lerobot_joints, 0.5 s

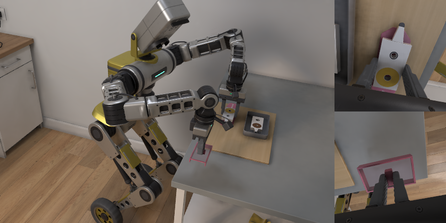R joints 112 50 -97 91 -76 99 -152, 470 -262 88, 0 0 -100, 24 -97 0, 13. L joints 114 30 -106 102 110 -83 -9, 423 98 42, 0 -1 -100, -97 -24 1, 47. Torso joints 220. Base. Camera 854 -1129 818, -44 72 -53, 84 55 5
{"right_j1.pos": 111.6, "right_j2.pos": 49.6, "right_j3.pos": -97.4, "right_j4.pos": 91.1, "right_j5.pos": -76.0, "right_j6.pos": 98.8, "right_j7.pos": -151.9, "right_grip.pos": 12, "left_j1.pos": 114.3, "left_j2.pos": 30.4, "left_j3.pos": -106.0, "left_j4.pos": 101.6, "left_j5.pos": 110.2, "left_j6.pos": -82.8, "left_j7.pos": -9.1, "left_grip.pos": 43, "t1.pos": 220.1, "forward.pos": 0.0, "left.pos": 0.0, "turn_left.pos": 0.0}

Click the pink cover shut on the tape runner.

{"right_j1.pos": 111.6, "right_j2.pos": 49.5, "right_j3.pos": -97.4, "right_j4.pos": 91.1, "right_j5.pos": -76.0, "right_j6.pos": 98.8, "right_j7.pos": -151.9, "right_grip.pos": 0, "left_j1.pos": 112.7, "left_j2.pos": 30.3, "left_j3.pos": -106.7, "left_j4.pos": 102.3, "left_j5.pos": 108.6, "left_j6.pos": -81.4, "left_j7.pos": -8.5, "left_grip.pos": 34, "t1.pos": 220.1, "forward.pos": 0.0, "left.pos": 0.0, "turn_left.pos": 0.0}
